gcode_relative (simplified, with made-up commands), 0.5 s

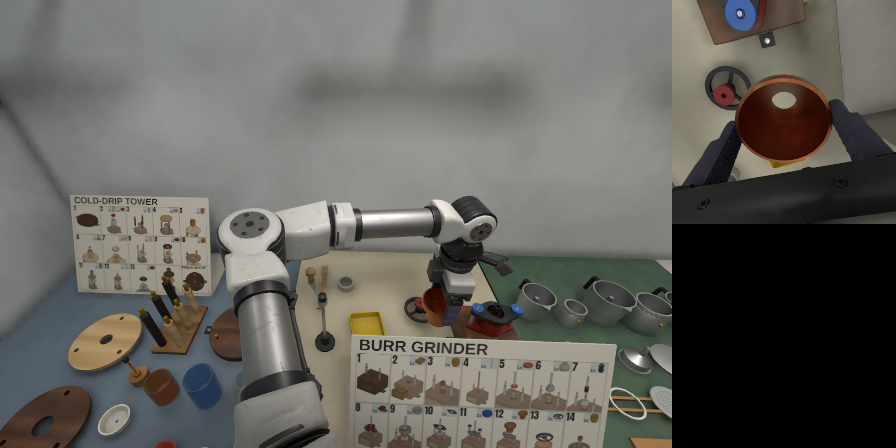R 679 -199 957, 1 0 -100, -100 -2 -1, 83. Base. Camera 257 6 1475, 80 5 -60, 6 -100 0

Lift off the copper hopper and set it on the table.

G91 G1 X-2.4 Y22.6 Z-96.8 A0.0 B0.0 C0.0 S73.4
